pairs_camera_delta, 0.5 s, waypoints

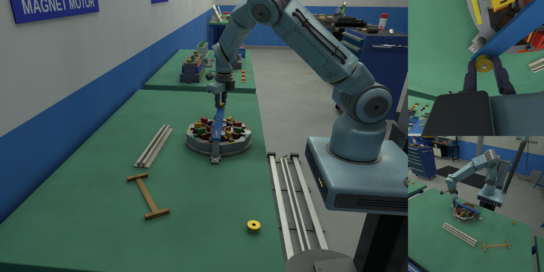R 74 -131 1208, -1 90 43, -67 32 -67, 27. Base. Camera 498, 1 -90 -43

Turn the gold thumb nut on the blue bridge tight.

position x=+5 y=+0 z=-3 rotation rx=-0.1 ry=+10.2 rz=+4.9 grip=-27 | base forward=+0 left=+0 turn_left=+0.0
